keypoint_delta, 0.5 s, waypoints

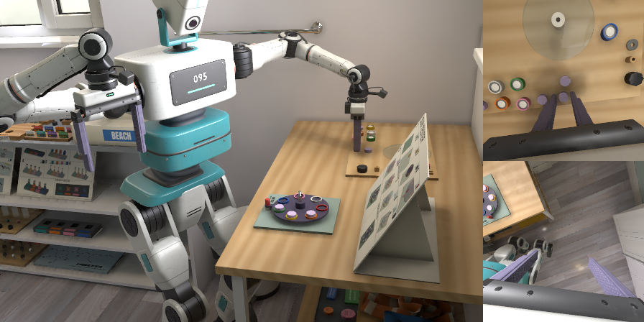R -323 444 1108, 0 100 0, -72 0 -69, 128. L 368 714 1739, 0 100 0, -22 0 -97, 35. Base. Camera 748, -3 40 92, 100 7 0

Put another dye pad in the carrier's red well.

L500505500504499519495499482 B500500500
